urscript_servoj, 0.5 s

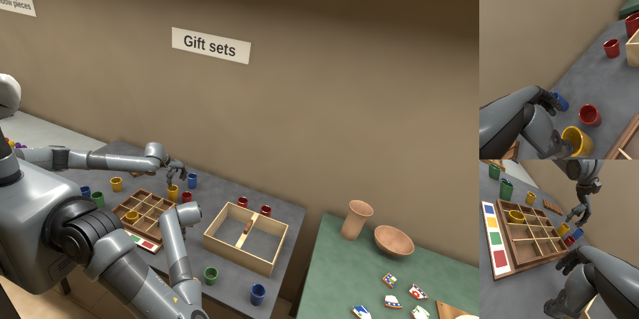R joints -13 61 -16 139 42 -58 14, 424 -219 919, -1 1 -100, 84 54 0, 60, tips 17 8 124, 27 85 125, 6 85 124, -13 40 67. L joints 57 26 -64 83 32 -65 55, 664 -25 934, 1 2 -100, -97 25 0, 60, tips 17 -9 124, 27 -85 125, 6 -85 125, -13 -40 66. Torso joints 705. Base. Camera -206 -624 1737, 80 27 -53, 39 -91 12
servoj([-0.2262, 1.0613, -0.2742, 2.4293, 0.7413, -1.0065, 0.2476]) # right
rq_move(95) # right
set_thumb([0.017, 0.008, 0.124]) # right
set_index([0.027, 0.085, 0.125]) # right
set_middle([0.006, 0.085, 0.124]) # right
set_ring([-0.013, 0.040, 0.067]) # right
servoj([0.9995, 0.4566, -1.1124, 1.4451, 0.5564, -1.1383, 0.9627]) # left
rq_move(97) # left
set_thumb([0.017, -0.009, 0.124]) # left
set_index([0.027, -0.085, 0.125]) # left
set_middle([0.006, -0.085, 0.125]) # left
set_ring([-0.013, -0.040, 0.066]) # left
set_torso([0.705])
set_base([0.000, 0.000, 0.0000])

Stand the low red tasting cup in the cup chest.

servoj([-0.7678, 1.1531, 0.3191, 2.3696, 1.3001, -0.8394, -0.3193]) # right
set_thumb([0.017, 0.009, 0.124]) # right
set_middle([0.006, 0.085, 0.125]) # right
set_ring([-0.013, 0.041, 0.066]) # right
servoj([1.0573, 0.2708, -1.1863, 1.1778, 0.5376, -1.0269, 0.9897]) # left
rq_move(96) # left
set_thumb([0.017, -0.008, 0.124]) # left
set_ring([-0.013, -0.041, 0.066]) # left
set_torso([0.706])
set_base([0.000, 0.000, 0.0001])
